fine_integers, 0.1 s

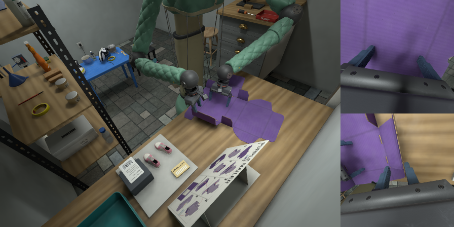R 667 -383 131, 7 16 -98, 49 -87 -11, 36. L 605 -189 16, 10 -18 -98, -87 -49 0, 109. Base. Camera 1234 -705 860, -63 18 -76, 41 90 -13
66683,-38251,13105,-29049,-7489,-1599,3640,60546,-18872,1635,26159,-15209,2709,10929,0,0,0

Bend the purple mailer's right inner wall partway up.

62826,-40661,12115,-29036,-7484,-1558,3629,60437,-18895,329,26129,-15207,2737,10958,11,3,4
